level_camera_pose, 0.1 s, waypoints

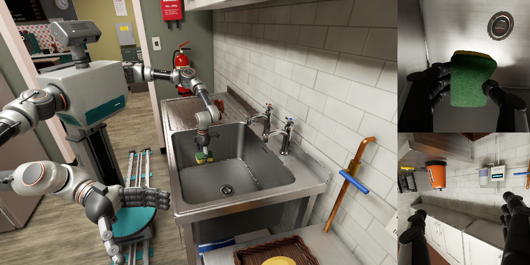R -142 383 268, 88 17 -43, 44 0 90, 126, tips 0 -76 145, 23 74 147, 0 74 147, -23 74 147. L -10 694 923, -1 100 0, 20 0 -98, 41, tips 0 35 145, 23 -23 147, 0 -23 147, -23 -23 147. Base. Camera 886, -3 51 86, 100 6 0
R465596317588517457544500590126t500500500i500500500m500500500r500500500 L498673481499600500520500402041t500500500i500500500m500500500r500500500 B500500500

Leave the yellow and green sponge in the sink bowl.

R465596317589518457544500590126t500499499 L500698476500600500520500402026t500493499i500504499m500504500r500503500
